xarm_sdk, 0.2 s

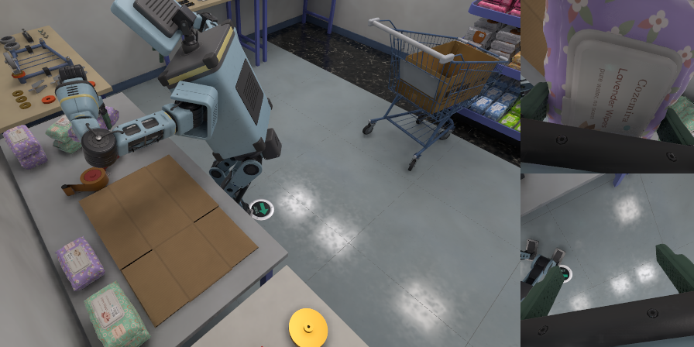R 417 -341 316, 20 0 -98, 59 -80 12, 110. L 437 282 332, 2 0 -100, 100 -1 2, 98. Base. Camera -334 1171 1098, 10 -68 -73, -99 -13 -1
right.set_servo_cartesian([417.1, -340.9, 316.4, 173.1, -9.3, 37.5])
right.set_gripper_position(850)
left.set_servo_cartesian([437.3, 282.0, 332.4, 178.8, -0.1, 89.6])
left.set_gripper_position(756)
base.move(0.0, 0.0, 0.0)

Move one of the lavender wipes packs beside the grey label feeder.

right.set_servo_cartesian([416.9, -341.1, 316.4, 173.1, -9.3, 37.5])
left.set_servo_cartesian([436.7, 282.0, 333.8, 178.8, -0.1, 89.6])
left.set_gripper_position(724)
base.move(-11.7, 7.6, 5.3)
